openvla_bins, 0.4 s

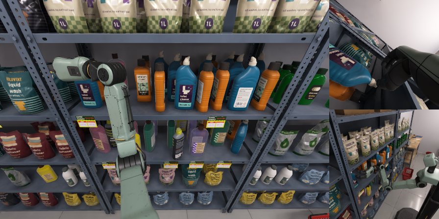R -388 -182 549, -48 -49 72, -87 25 -41, 50, tips 19 22 148, 31 91 150, 8 91 150, -13 48 79. Base. Head 0 31. Camera 1513, 0 -85 -52

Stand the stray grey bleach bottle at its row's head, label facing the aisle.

128 128 127 128 128 128 116 128 126 128 128 129 128 128 129 128 128 128 128 128 128 128 128 128
